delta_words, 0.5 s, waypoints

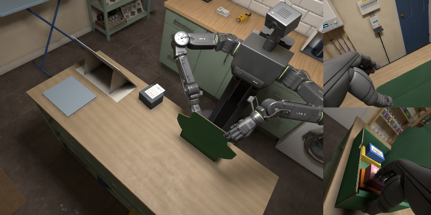R 328 1012 651, 2 98 -17, 45 -16 -88, 59, tips 13 4 105, 18 75 106, 3 75 105, -11 75 102, -23 77 91. L 398 766 445, -41 91 8, 62 21 75, 61, tips 13 -3 104, 18 -76 105, 3 -77 105, -10 -78 102, -23 -74 92. Base. Camera 1918, 9 81 58, 99 -12 0

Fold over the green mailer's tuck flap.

R left 1 down 7 away 1 tipaway 1 close 1t500500500i501498500m500499501r500500500l500501500 L left 5 down 24 away 7 tipaway 0 close 19t500490500i500510500m500510500r500509500l499509500 B500500500
